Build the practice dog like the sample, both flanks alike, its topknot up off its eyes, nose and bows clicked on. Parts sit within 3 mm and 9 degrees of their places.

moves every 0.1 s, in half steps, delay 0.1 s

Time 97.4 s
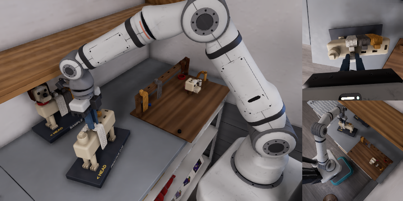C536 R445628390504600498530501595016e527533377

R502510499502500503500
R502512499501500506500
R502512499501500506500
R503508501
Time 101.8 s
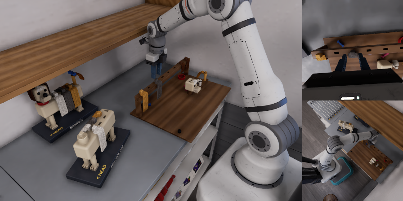C536 R501634484496600503558500582033e551533414

R499534503
R500520500
R500508500
hold
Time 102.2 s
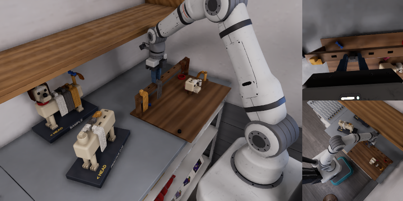C536 R501640484496600503558500582029e550535416

R500500500500500500479
hold
hold
hold
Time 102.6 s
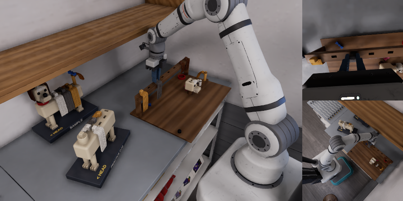C536 R501640484496600503558500582017e550535416

hold
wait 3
R500484500
R501472497
R501472486
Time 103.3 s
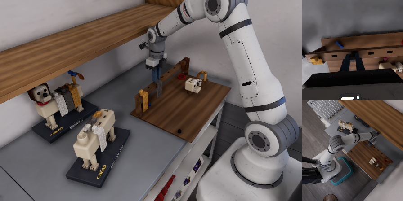C536 R501638484496600503558500582016e550535416

R500482468499498498500
R489482442498494497500
R477478421498492497500
R466472404498490497500
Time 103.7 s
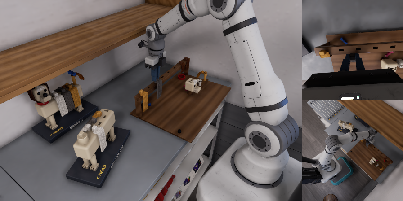C536 R499634476498600502556499583016e551531411

R457474398497490495500
R448478398497490495500
R440484401498490497500
R435488404497490499500
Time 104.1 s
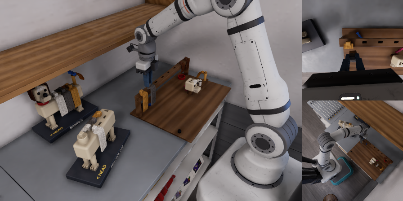C536 R490629455501600501550498587016e550527400

R433490405497490499500
R432490406497490499500
R433490405497490499500
R433492405497490499500
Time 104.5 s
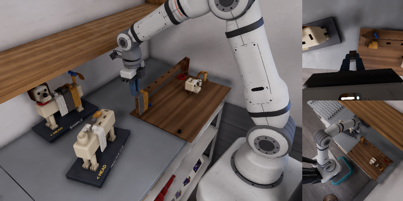C536 R477627435502600500543499590016e546526392

R433494405497488499500
R432494406497488499500
R432494406497490499500
R430496411499490498500
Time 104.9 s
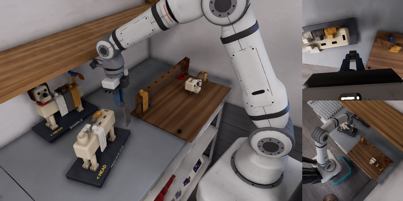C536 R463626416503600499536500593016e541527385

R432500419499490498500
R442506439500492500500
R455508462
R474504483498498501500
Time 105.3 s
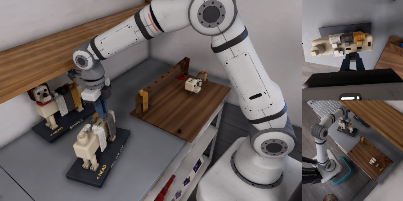C536 R450626401504600499530499595016e532530380

hold
hold
hold
hold
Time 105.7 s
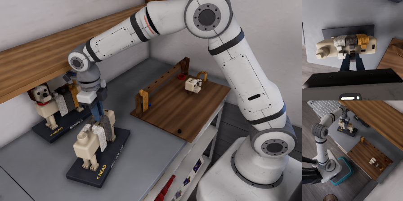C536 R448626399504600499530500595016e530532380

hold
R496508500
R491516501
R494518501501500502500
R498514501
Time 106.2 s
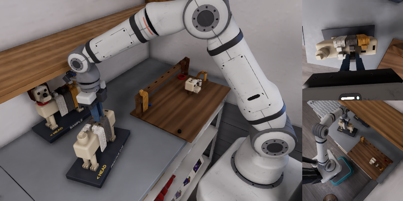C536 R447628399504600499530500595016e528533380

R502514499501500506500
R502518499502500508500
R502512499501500506500
hold
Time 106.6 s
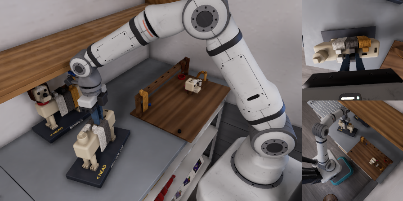C536 R447631399500600500530500595016e529532380

hold
R500502500500500500510
R500502500500500500509
hold
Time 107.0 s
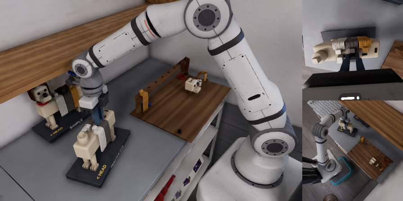C536 R447631399499600500530500595016e529532380

hold
R501496502
R501482502
R503468505
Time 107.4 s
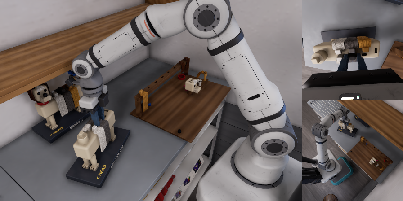C536 R447631400499600500530500595025e529532380

R510464517501502502500
R523472535500506500510
R538488561500510500500
R549500585500512500500
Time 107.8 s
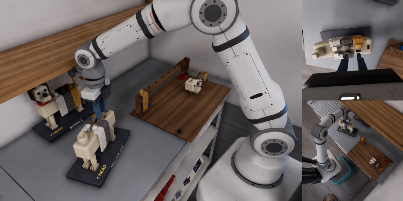C536 R450625404499600500532500595025e533530381

R558508596501514502500
R561510601501516502500
R563512600502516499500
R563514600502514499500
